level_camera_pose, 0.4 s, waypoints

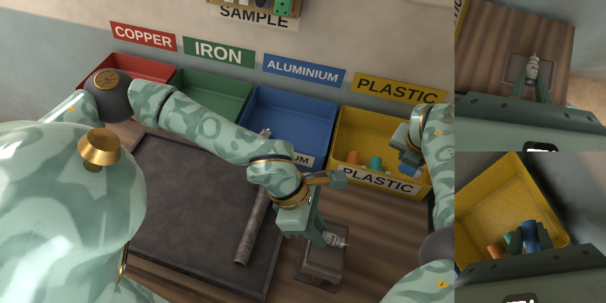R 445 633 511, 29 90 33, 76 0 -65, 28. L 183 603 299, 53 82 -20, -35 0 -94, 21. Base. Camera 711, 0 76 65, 100 0 0
R611658378529590533576500435028 L546651325553582480465500406021 B500500500

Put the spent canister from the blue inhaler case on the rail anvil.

R611668378528590532576499436018 L546653325554582481466500406000 B500500499
